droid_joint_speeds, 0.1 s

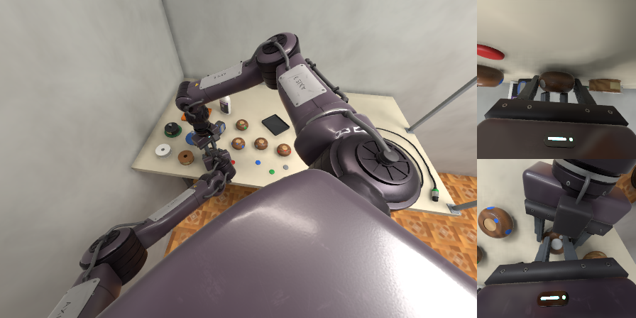R joints 94 34 -120 80 -70 12 130, 506 -242 48, -14 -4 -99, -10 99 -3, 24. L joints 47 -13 -101 61 14 -61 79, 511 -242 20, 79 -22 -57, 26 97 0, 69. Torso joints 698. Camera 106 -48 645, 40 -36 -84, -67 -75 0

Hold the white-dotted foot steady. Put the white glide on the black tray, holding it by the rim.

[0.04, 0.09, 0.04, 0.10, 0.00, 0.00, 0.00, 0.82, 0.00, 0.02, -0.02, 0.04, 0.02, -0.02, 0.00, 0.46, 0.002]
